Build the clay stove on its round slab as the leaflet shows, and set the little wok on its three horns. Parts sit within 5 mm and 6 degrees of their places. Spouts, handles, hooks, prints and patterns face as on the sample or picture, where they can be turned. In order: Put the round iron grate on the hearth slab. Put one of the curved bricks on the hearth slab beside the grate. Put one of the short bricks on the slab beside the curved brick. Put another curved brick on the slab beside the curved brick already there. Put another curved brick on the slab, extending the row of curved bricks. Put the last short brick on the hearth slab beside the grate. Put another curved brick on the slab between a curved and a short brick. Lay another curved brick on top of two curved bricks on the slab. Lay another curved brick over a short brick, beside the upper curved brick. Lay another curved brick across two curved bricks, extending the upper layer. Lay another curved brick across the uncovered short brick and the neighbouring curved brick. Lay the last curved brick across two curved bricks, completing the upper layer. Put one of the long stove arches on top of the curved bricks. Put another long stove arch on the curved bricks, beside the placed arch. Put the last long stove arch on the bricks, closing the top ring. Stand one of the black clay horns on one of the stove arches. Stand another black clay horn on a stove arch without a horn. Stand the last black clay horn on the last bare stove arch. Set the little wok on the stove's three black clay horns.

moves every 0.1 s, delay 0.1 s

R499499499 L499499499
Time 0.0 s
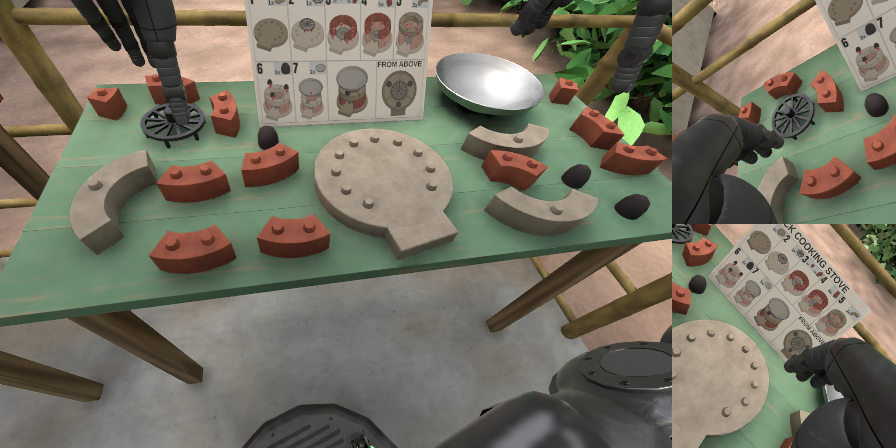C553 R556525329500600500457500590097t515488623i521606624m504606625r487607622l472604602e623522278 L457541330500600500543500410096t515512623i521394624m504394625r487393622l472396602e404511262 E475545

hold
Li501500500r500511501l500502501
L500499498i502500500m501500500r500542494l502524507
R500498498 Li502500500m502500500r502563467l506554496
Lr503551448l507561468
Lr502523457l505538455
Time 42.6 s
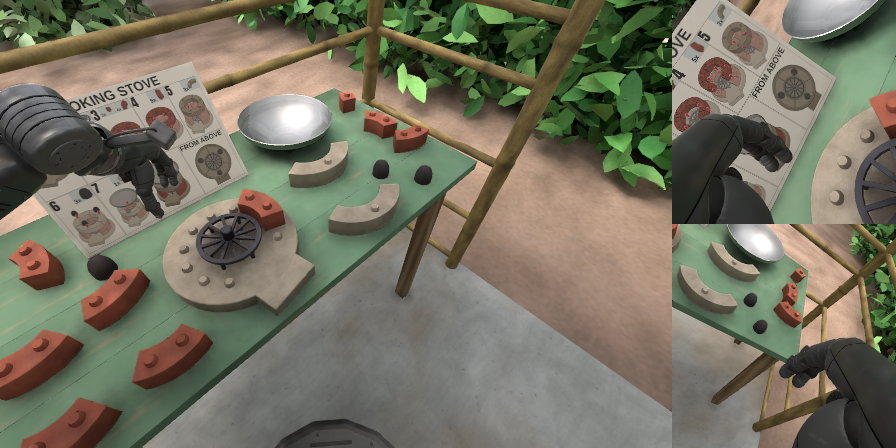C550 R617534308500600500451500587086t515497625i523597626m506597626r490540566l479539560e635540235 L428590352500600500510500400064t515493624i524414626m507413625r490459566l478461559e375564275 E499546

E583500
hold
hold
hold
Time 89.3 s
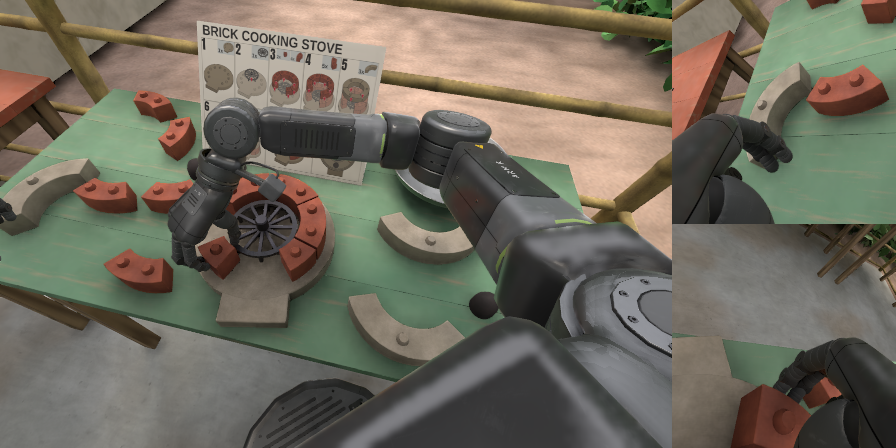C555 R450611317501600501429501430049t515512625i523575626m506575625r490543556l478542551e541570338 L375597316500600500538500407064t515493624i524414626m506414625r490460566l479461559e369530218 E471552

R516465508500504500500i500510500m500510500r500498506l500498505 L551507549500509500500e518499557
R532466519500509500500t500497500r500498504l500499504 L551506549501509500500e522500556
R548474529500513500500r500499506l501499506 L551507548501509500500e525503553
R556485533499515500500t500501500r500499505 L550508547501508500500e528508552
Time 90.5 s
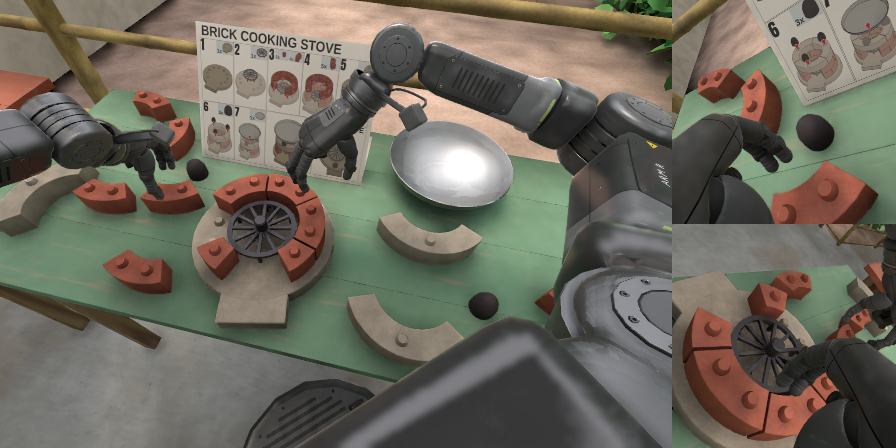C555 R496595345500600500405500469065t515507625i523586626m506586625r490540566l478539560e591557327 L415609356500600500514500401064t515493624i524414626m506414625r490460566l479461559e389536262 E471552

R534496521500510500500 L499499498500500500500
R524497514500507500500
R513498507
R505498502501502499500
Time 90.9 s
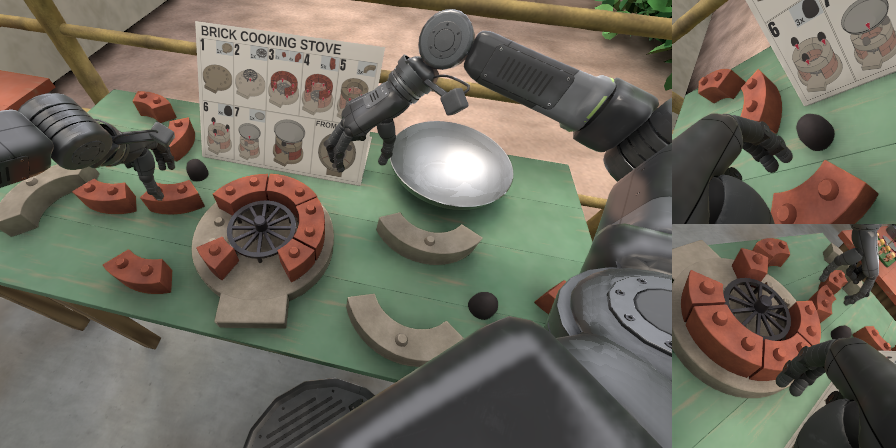C555 R513593356500600499401500485065t515507625i523586626m506586625r490540566l478539560e600554321 L415609356500600500514500401064t515493624i524414626m506414625r490460566l479461559e389536262 E471552

hold
hold
R499499499500500500500
hold
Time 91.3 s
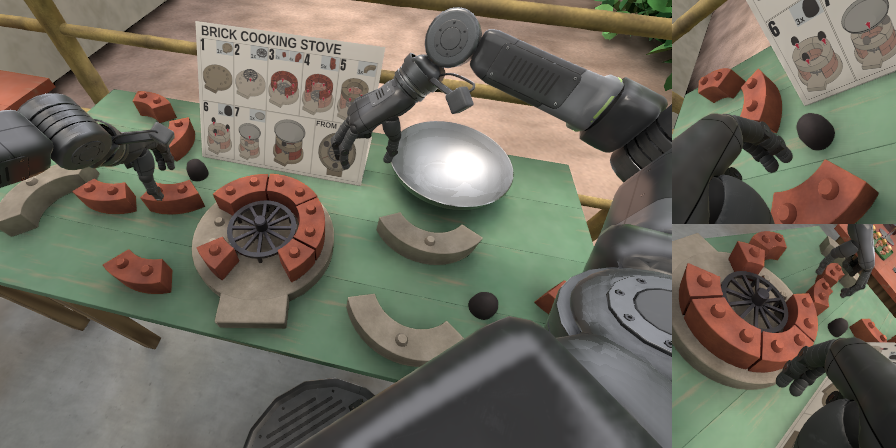C555 R515593357501600500401501487065t515507625i523586626m506586625r490540566l478539560e601554320 L415609356500600500514500401064t515493624i524414626m506414625r490460566l479461559e389536262 E471552

hold
L498499499
hold
L498499498
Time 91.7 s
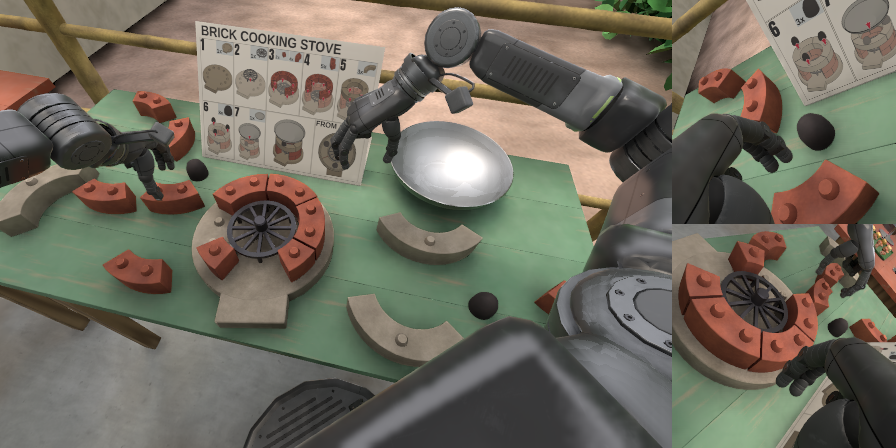C555 R514593357501600500401501487065t515507625i523586626m506586625r490540566l478539560e601554320 L415609356500600500514500401064t515493624i524414626m506414625r490460566l479461559e389536262 E471552

hold
hold
hold
L500506499
L501513499t500498500i500502500m500503500
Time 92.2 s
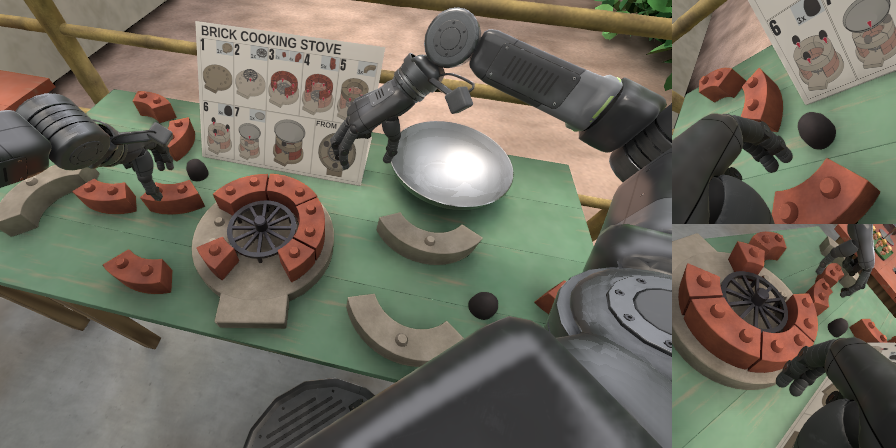C555 R514593357501600500401501487065t515507625i523586626m506586625r490540566l478539560e601554320 L414609356500600500514500401064t515493624i524414626m506414625r490460566l479461559e388536262 E471552

L501520499t500495500i500504500m500505500
L500521499i500504500m500505500
L500519498t500496500i500505500m500505500
L500514498t500496500i500505500m500505500
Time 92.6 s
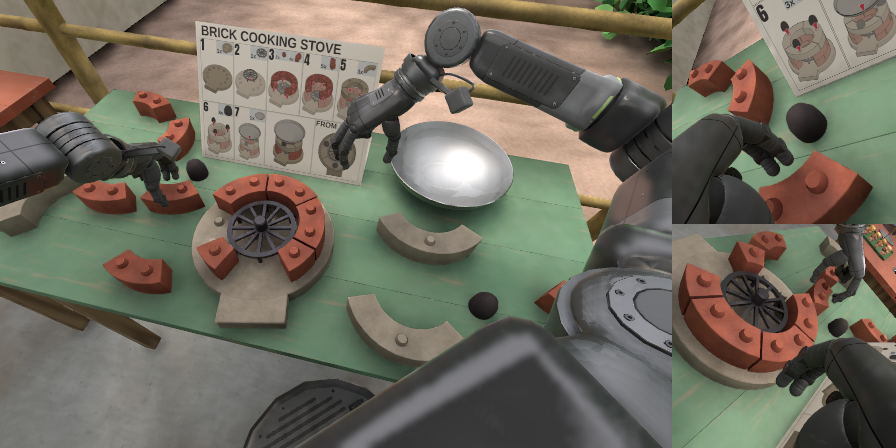C555 R514593357501600500401501487065t515507625i523586626m506586625r490540566l478539560e601554320 L415617356500600500514500401056t515489624i524417626m506418626r490460566l479461559e389540263 E471552

L500506499t500496500i500505500m500505500
Lt500496500i500505500m501500500
Lt500501500i500505500m500498500
Lt500499500i500501500m500501500
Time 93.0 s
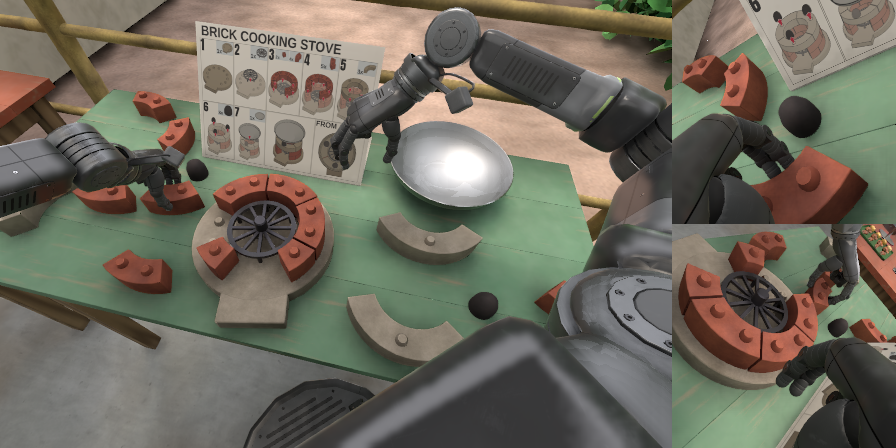C555 R514593357501600500401501487065t515507625i523586626m506586625r490540566l478539560e601554320 L415619356500600500514500401048t515486625i524422626m506422626r490460566l479461559e389543263 E471552

Lt501487498i499506499m500508498r500500499l500500499
Lt502473495i499511498m500514497r500500497l500500497
Lt503466491i498516496m499516495l501500497
Lr500500497
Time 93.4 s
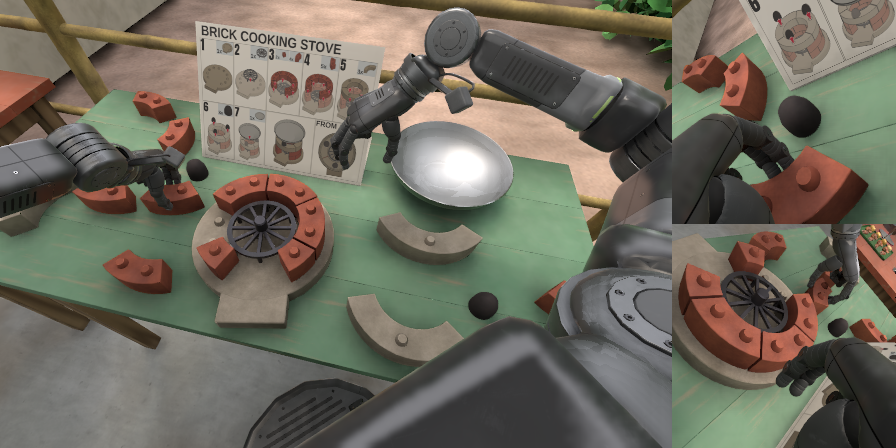C555 R514593357501600500401501487065t515507625i523586626m506586625r490540566l478539560e601554320 L415620356500600500514500401045t515484624i524424625m507424625r490460564l479461558e389543263 E471552

Lt503467491i498518496m499517495r500500497l501499498
L499496499l500500498
L499485499r500500497l500500498e500489499
L500470499500501500500l500500498e499481497
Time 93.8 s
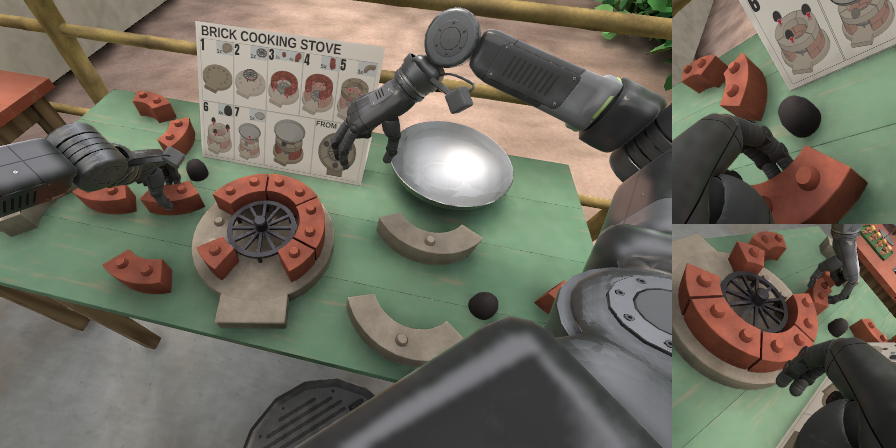C555 R514593357501600500401501487065t515507625i523586626m506586625r490540566l478539560e601554320 L415619356500600500514500401044t515483624i523425625m506425625r491460561l479460555e389543263 E471552

L501451498500502500500t502466490r500499497l500499498e498471494
L503438496500506500500
L509437491500516500500
R500499498 L515447486500526500500r499499499l500499499
